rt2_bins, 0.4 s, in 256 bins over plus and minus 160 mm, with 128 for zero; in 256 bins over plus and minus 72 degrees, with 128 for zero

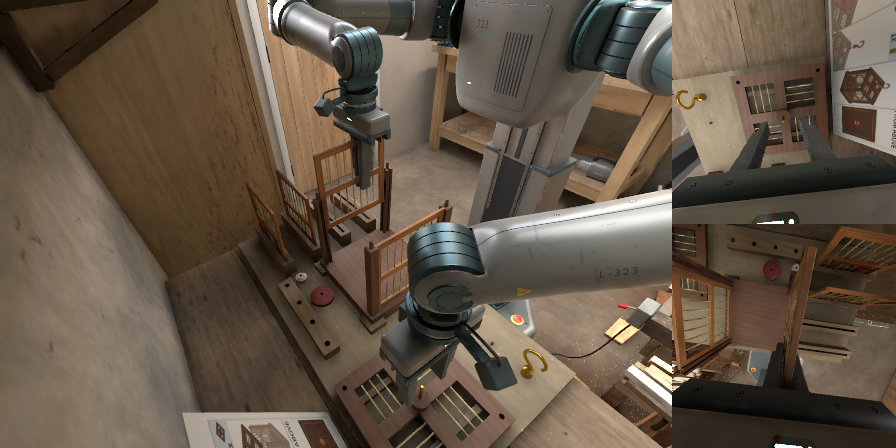R 517 18 231, 0 0 -100, 7 -100 0, 5. L 652 388 121, 0 0 -100, 100 7 0, 56. Base. Camera 826 526 623, -31 -69 -65, -87 48 -9

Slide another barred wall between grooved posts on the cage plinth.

0 127 128 72 128 128 128 255 128 128 128 128 128 128 144 128 128 128
